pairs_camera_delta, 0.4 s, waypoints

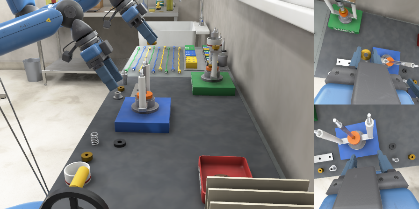R -125 -68 902, 51 80 30, -6 39 -92, 64. L -17 -226 1043, 64 72 27, -6 39 -92, 33. Base. Camera 1288, -1 -92 -39

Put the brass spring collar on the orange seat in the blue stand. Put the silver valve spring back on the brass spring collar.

R: position x=-41 y=+107 z=-79 rotation rx=+1.8 ry=-10.5 rz=+25.2 | L: position x=-19 y=+64 z=-127 rotation rx=-0.1 ry=+0.1 rz=+0.1 grip=-9 | base forward=+0 left=+0 turn_left=+0.0
